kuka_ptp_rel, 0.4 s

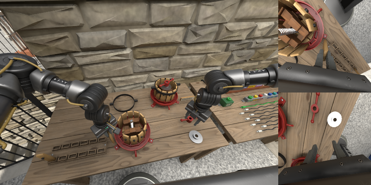R joints 102 53 -124 125 -65 -8 -145, 400 -350 212, 0 1 -100, -83 -56 0, 50. L joints 94 16 -113 126 -70 -10 -124, 379 129 205, 0 1 -100, -62 78 1, 11. Torso joints 878. Base. Camera 130 -10 774, 68 -8 -73, -12 -99 0

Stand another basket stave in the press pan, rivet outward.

R: PTP_REL {A1 0.08, A2 0.16, A3 0.00, A4 -0.06, A5 -0.01, A6 0.12, A7 -0.21}
L: PTP_REL {A1 0.25, A2 -4.77, A3 0.85, A4 -2.30, A5 -0.27, A6 1.46, A7 -1.24}
L: GRIP(0.0)
